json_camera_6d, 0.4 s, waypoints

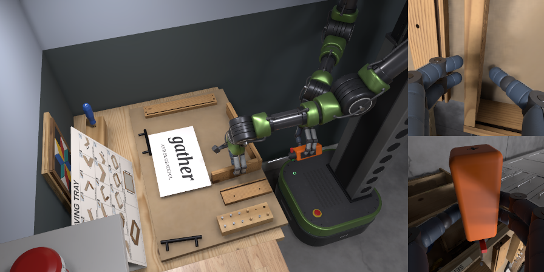R 387 51 1322, 2 98 18, 25 17 -95, 35, tips 0 -24 143, 12 28 147, -12 29 147. L 117 111 1246, 8 77 63, -28 -59 75, 32, tips 0 25 146, 12 -24 146, -12 -24 147. Base. Camera 1951, -3 -64 -77
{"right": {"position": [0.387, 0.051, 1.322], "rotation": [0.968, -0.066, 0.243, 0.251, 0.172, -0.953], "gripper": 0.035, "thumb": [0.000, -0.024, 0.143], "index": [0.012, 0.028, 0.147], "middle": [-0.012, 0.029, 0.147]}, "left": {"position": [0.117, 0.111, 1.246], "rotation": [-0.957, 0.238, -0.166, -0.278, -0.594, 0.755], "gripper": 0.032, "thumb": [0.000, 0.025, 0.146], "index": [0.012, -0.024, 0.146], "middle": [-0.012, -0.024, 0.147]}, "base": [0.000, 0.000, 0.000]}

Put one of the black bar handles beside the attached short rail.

{"right": {"position": [0.388, 0.050, 1.322], "rotation": [0.968, -0.065, 0.243, 0.251, 0.170, -0.953], "gripper": 0.020, "thumb": [0.000, 0.010, 0.127], "index": [0.012, -0.004, 0.135], "middle": [-0.012, -0.003, 0.135]}, "left": {"position": [0.113, 0.076, 1.217], "rotation": [-0.957, 0.239, -0.165, -0.278, -0.593, 0.755], "gripper": 0.032, "thumb": [0.000, 0.025, 0.146], "index": [0.012, -0.023, 0.146], "middle": [-0.012, -0.025, 0.147]}, "base": [0.000, 0.000, 0.000]}
